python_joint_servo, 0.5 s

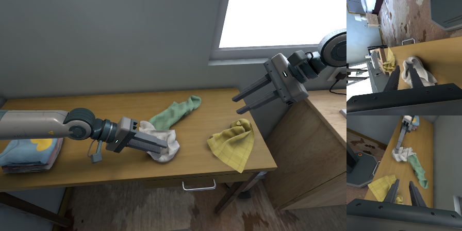R joints 83 74 -77 126 -73 62 -50, 498 -249 1031, 17 58 -80, 96 8 26, 35. L joints 78 49 -104 129 -95 23 71, 439 14 904, -1 -82 -58, 0 58 -82, 31. Torso joints 696. Base. Head -5 49. Camera 132 -7 1419, 65 -5 -75, -8 -100 0
right.servo_j([1.450, 1.286, -1.340, 2.200, -1.282, 1.087, -0.870])
right.gripper.move(0.035)
left.servo_j([1.365, 0.861, -1.821, 2.244, -1.653, 0.406, 1.234])
left.gripper.move(0.031)
torso.move(0.696)
base.move(0.000, 0.000, 0.000)
head.move(-0.081, 0.851)

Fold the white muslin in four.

left.servo_j([1.320, 0.821, -1.818, 2.219, -1.742, 0.398, 1.293])
head.move(-0.082, 0.851)
